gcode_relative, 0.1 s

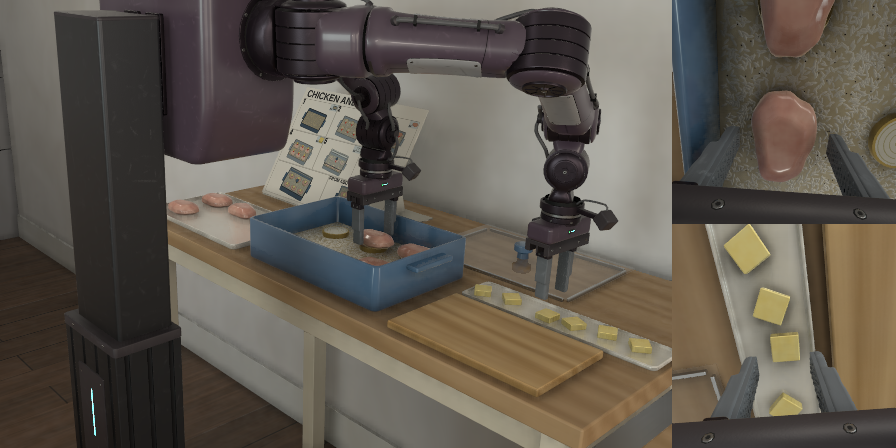R 470 -394 62, 0 0 -100, -100 8 0, 44. L 444 -4 60, 0 -1 -100, -100 1 0, 76. Base. Camera -621 -1003 560, 66 68 -31, 73 -69 2

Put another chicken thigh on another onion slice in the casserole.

T2 G91 G1 X0.2 Y-0.1 Z4.2
